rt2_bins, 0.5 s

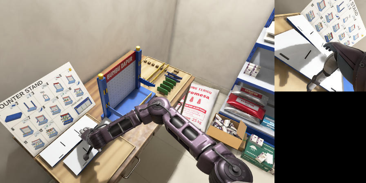R 614 -192 66, 0 -14 -99, 97 -24 3, 81, tips 12 -27 93, 17 105 94, 3 106 95, -11 106 91, -25 103 73. Base. Camera 234 111 873, 28 -64 -72, -91 -41 0

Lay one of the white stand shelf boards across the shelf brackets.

0 127 128 106 128 128 128 0 128 128 128 128 128 128 128 128 128 128 128 128 128 128 128 128 128 128
